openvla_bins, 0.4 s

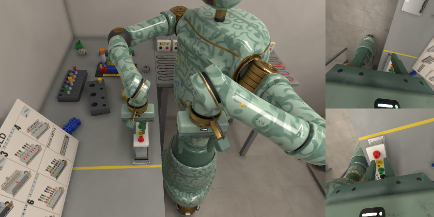R -90 82 816, -5 70 71, -100 1 -8, 23. L 85 103 572, -4 69 72, -100 2 -8, 68. Base. Camera 805, 5 -70 -72

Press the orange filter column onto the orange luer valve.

82 86 158 128 128 128 54 128 128 128 128 128 128 159 128 128 128
